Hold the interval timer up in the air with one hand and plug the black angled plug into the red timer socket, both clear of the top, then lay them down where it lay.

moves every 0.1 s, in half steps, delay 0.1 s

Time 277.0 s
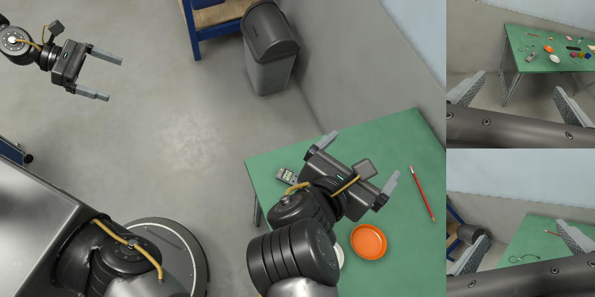C564 R554635312563541566574496432110e522603206 L423660378588545488492489401110e307640413

hold
R510512502500502503500
R524532505500502508500
R542556511499504517500
R556576514499506523500
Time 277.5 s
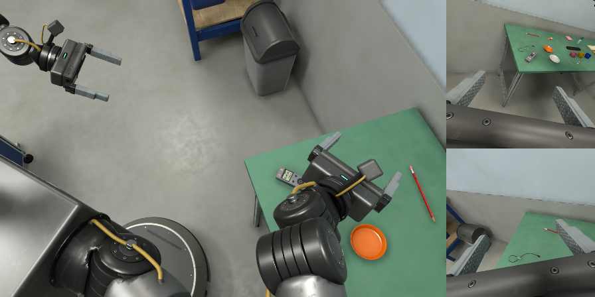C564 R557639313562544565573499432110e523606206 L422660378588545488492489401110e307640413

R560592516499510525500
R557600516497510527500
R549604512496512525500
R541606509496514522500
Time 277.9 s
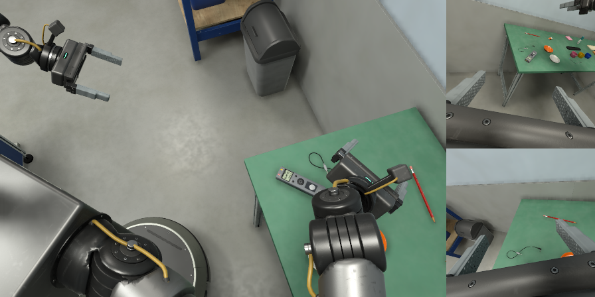C564 R569658316557556561568511427110e530616211 L423660378588545488492489401110e307640413

R533612510496514522500
R529614509493516522500
R524616508490518522500
R518614508489520523486
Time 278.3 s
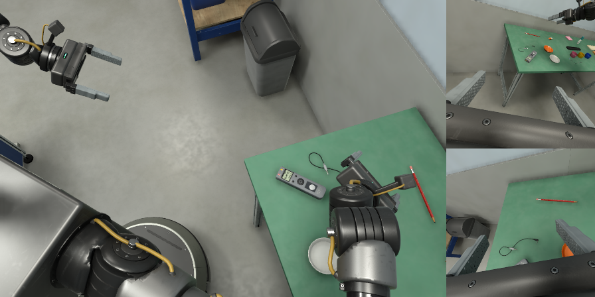C564 R576681318553567552557518420110e536626219 L423660378588545488492489401110e307640413

R515614508488520522500
R511616506483522520463
R505612506481524520500
R501600507479524519488
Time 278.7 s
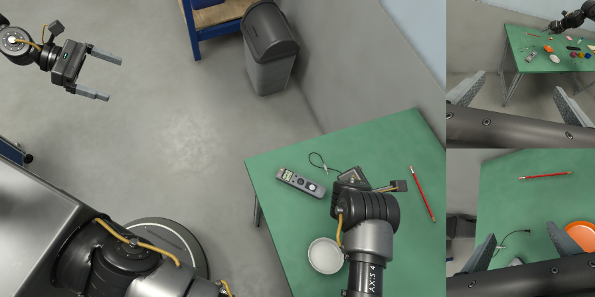C564 R579705320548579538542517411075e541643230 L423660378588545488492489401110e307640413

R500582506479520516500
R497558503484514512500e504538558
R499530501490510507500e504514534
R499510499
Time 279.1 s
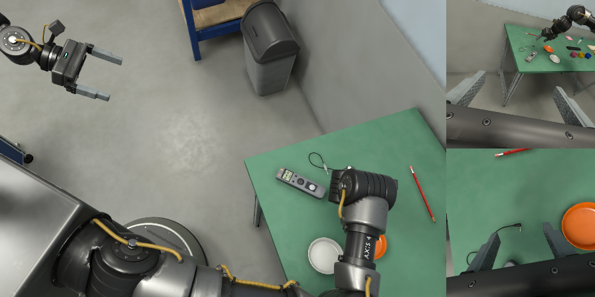C564 R579721321542588521528509404070e543657246 L423660378588545488492489401110e307640413

hold
R500500500
hold
R500502503499500501493
R498510504497500508500e504496513
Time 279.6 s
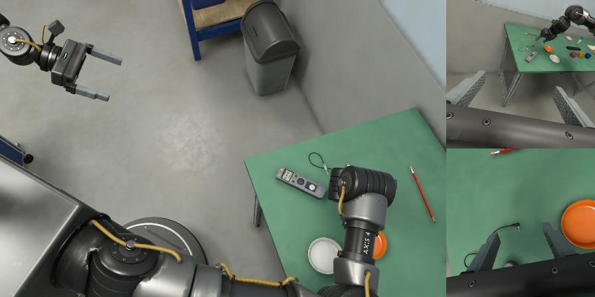C564 R579721321542588520527509404070e543657247 L423660378588545488492489401110e307640413

R498520504493500517482e506494527
R500526506489500523500e506496543
R500532508487500528489e506500557
R499534511486500529500e504500567
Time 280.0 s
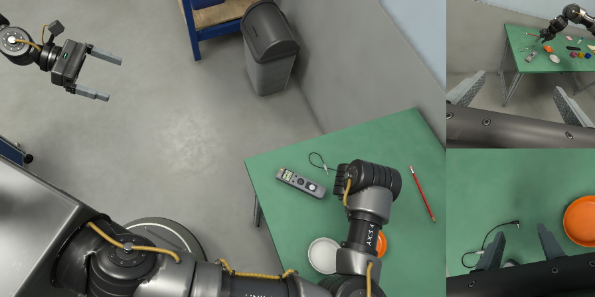C564 R579726322530594515526507404046e544657255 L423660378588545488492489401110e307640413

R498534510486500529495e503496572
R497530511486500529500e500492578
R497528508487500528500e499490582
R497524508488500522500e493490576
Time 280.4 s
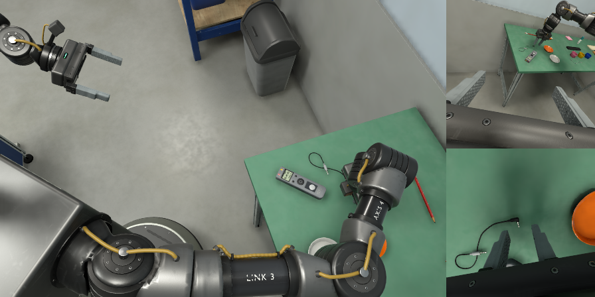C564 R579732324512599506525503403036e544656267 L423660378588545488492489401110e307640413

R500516506492502515500e494490559
hold
R500500500499500501500
hold
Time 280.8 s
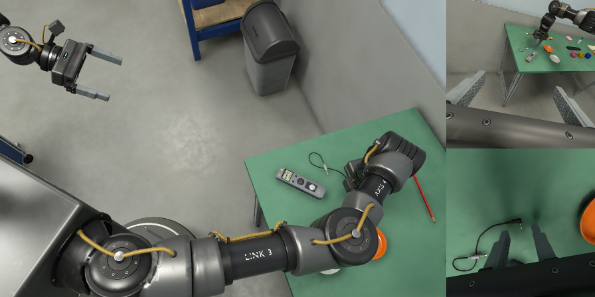C564 R578736325500600500524500403036e543654279 L423660378588545488492489401110e307640413

hold
R500502500500500500485
R500508497
R500516497500500500478
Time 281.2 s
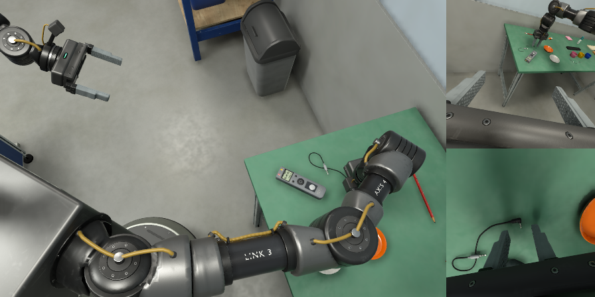C564 R578736325500600500525500403036e543654279 L423660378588545488492489401110e307640413

R500518497e501500504
R500518500e501500507
Re501500504
hold
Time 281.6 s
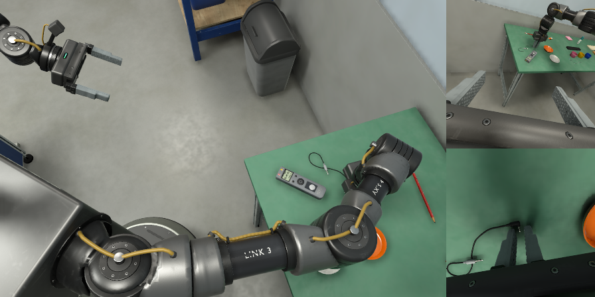C564 R579740325500600500525500403014e543655280 L423660378588545488492489401110e307640413

hold
R499500499500500500486
hold
hold
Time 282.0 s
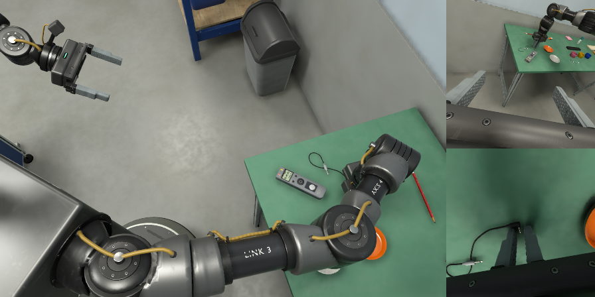C564 R578740325500600500525500403011e543655279 L423660378588545488492489401110e307640413

hold
hold
hold
R500476500e506480497 L507500502499500501488
R500450503501498499500e512458489 L515500502494500503468
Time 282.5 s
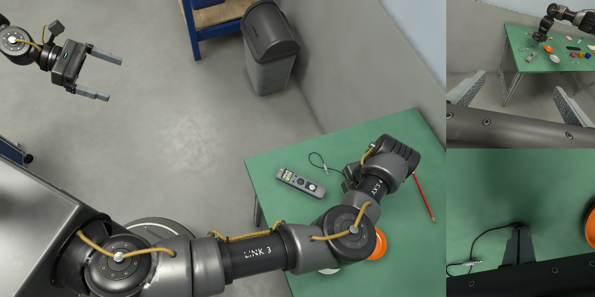C564 R578740325500600500525500403001e543655279 L423660378588545488492489401110e307640413

R498428518507492496500e511444474 L524500503491502505500
R491422532513482494500e512438468 L530500503490502507460
R486424542519474491500e511442461 L539498505488502508468
R485434546522470491500e508458464 L544500507487502509474
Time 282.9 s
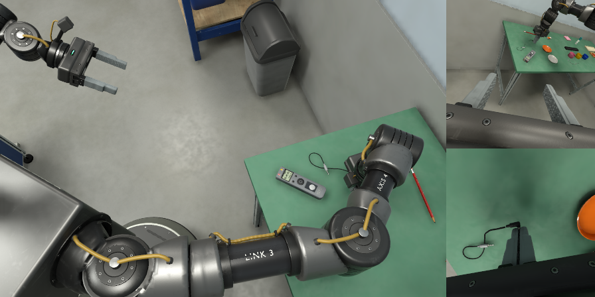C564 R578727328503600505531504405001e546644275 L427660379587547484491483402070e312639415

R485440549522470491500 L548498505487502509500
R485442549520470490500 L551498505485502508491
R481442547522468488500 L551500505484502509500
R475444547522468488500 L549500504485502511491
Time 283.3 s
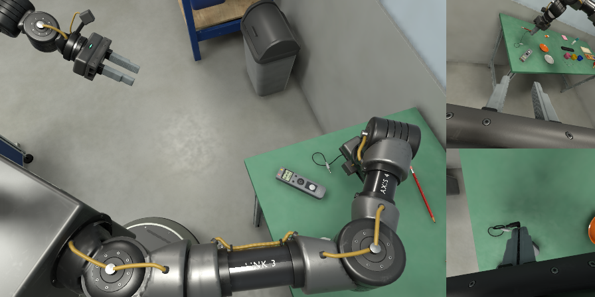C564 R574712339508597523553515417001e547637267 L438659380583551477491472405035e326638418

R469446544519468488500 L550498501485502511500
R467448541518468490500 L550498501485502511496
R463450539516466488500 L550498501485500511500
R458452537516466488500 L550498501485500511500
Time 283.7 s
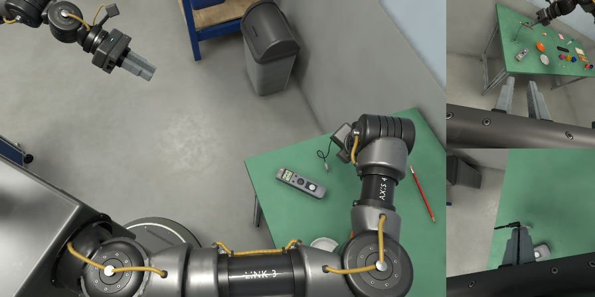C564 R568701348509592537573520434001e547635263 L449659380578554470492461408022e338636418

R456454535513466488500 L550498498485500511500
R453456534513466488500 L548498497485500511500
R449460533513466488500 L548498497485500511500
R446462530513464488500 L550498498487500512500
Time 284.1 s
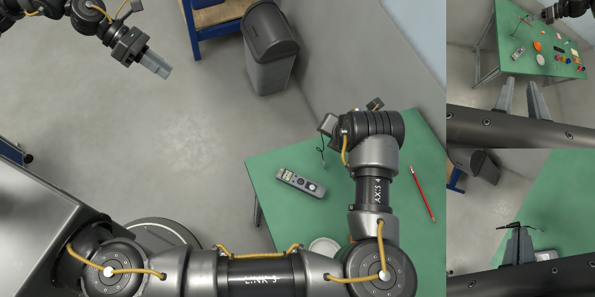C564 R560693354507588547586518453001e547634262 L458659380574557464495452413022e347635418

R445464528512464486500 L550498498487498512500
R442464525511466485500 L550498496487498512500
R441468524509466486500e500488503 L547498495487500512500
R439468522509464486500e500486503 L550496496485500511500
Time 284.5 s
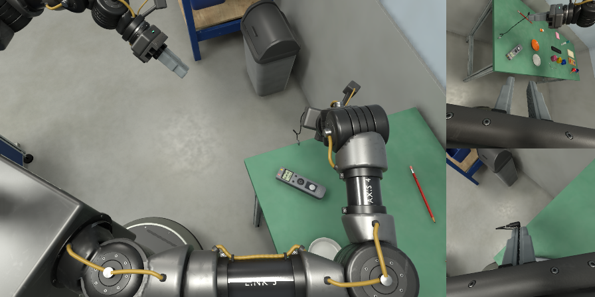C564 R548686360503583555597511477001e547633261 L468659380570559459500443418022e360632416

R437470519509466486500 L550496496487498512500
R435472518511466485500 L548498494487498512500
R437474517509466483500 L548496494487498512500
R434474514509464483500 L548498494487498512500
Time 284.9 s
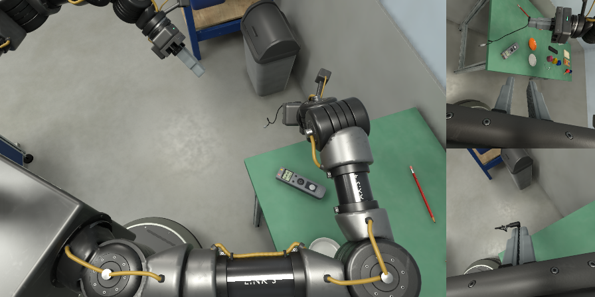C564 R534679365497579562600500505001e547630263 L480658378564560452506434425022e375628410

R433474512509466483500 L550498493488498514500
R434476511509466483500 L549500491489498512500
R433478509508466482500 L546506488491498508500
R430480506508466482500 L540512485493498507500
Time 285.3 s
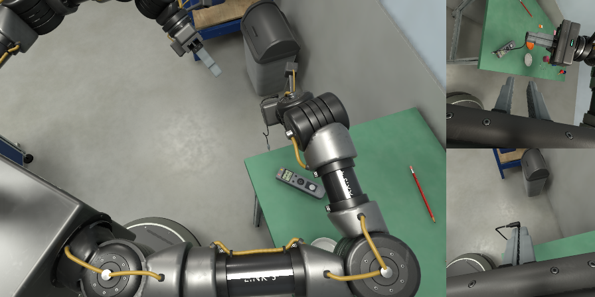C564 R520674367491575565595486529001e547629266 L490658377559561447513428431022e388625403

R433482506508468482500 L528514486
R437482505507470483500 L519514485
R449484503506476486500 L513514488
R466490501505484490500 L509510492
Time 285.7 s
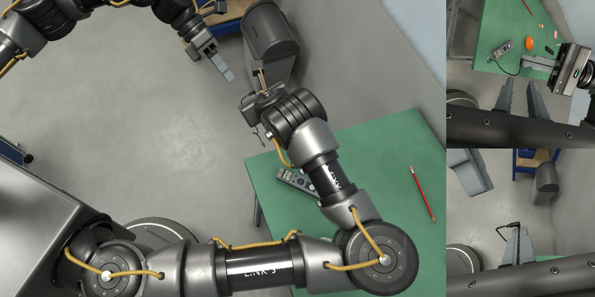C564 R507670369486573566584473548001e546627270 L496661374558561446515427433022e394625400

R482496500 L504506496
R494498500500496500500
L500500500
hold
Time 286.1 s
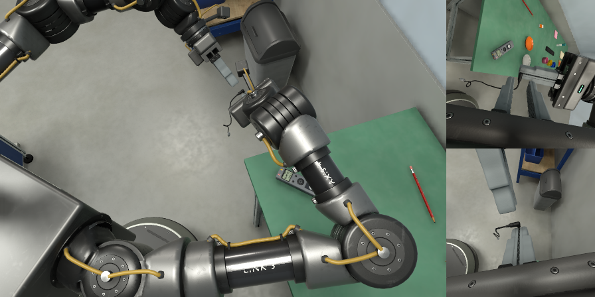C564 R504669369484573567580470552001e546627271 L497662373558561446515427433022e394626399

hold
hold
hold
hold
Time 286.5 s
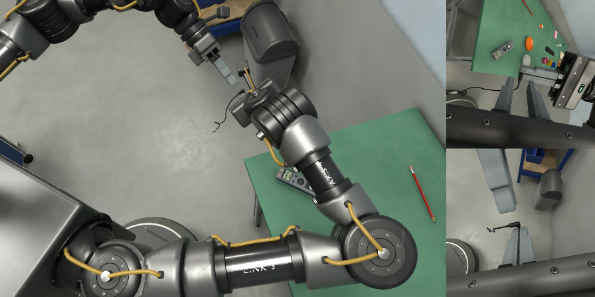C564 R504669369484573567580470552001e546627271 L497662373558561446515427433022e394626399

hold
hold
L509510492500498500496
L518520484500498500493
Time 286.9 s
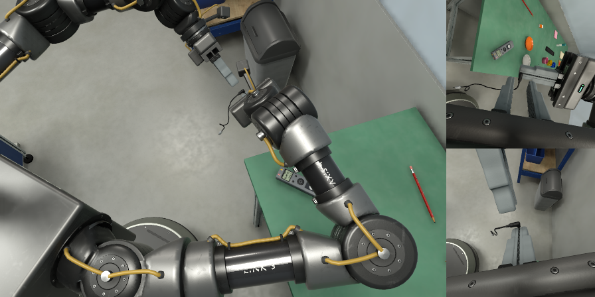C564 R504669369484573567580470552001e546627271 L497662373558561446515427433022e394626399

L521524481
R500500500 L516518485
L509510489
hold
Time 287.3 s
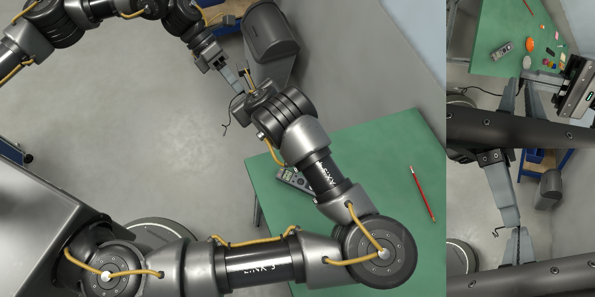C564 R504669369484573567580470552001e546627271 L501667369558562447516427433015e397629397

hold
L499498501500500500485
hold
hold
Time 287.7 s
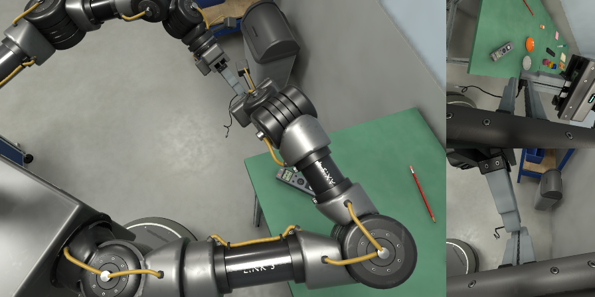C564 R504669369484573567580470552001e546627271 L501667369558561447516427433015e397629397

hold
hold
hold
hold
